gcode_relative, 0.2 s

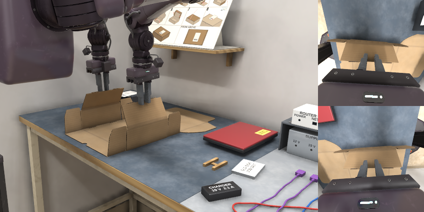R 449 -42 959, 7 -1 -100, -100 5 -7, 20. L 464 209 960, 7 0 -100, 100 -5 7, 20. Base. Camera -324 -821 1239, 71 65 -26, 68 -73 2

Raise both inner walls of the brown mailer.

T1 G91 G1 X2.0 Y-0.8 Z6.6 A-0.2 B-0.8 C0.0 S20.5
T2 G91 G1 X-4.6 Y-0.1 Z7.5 A-0.1 B-1.0 C0.0 S20.3
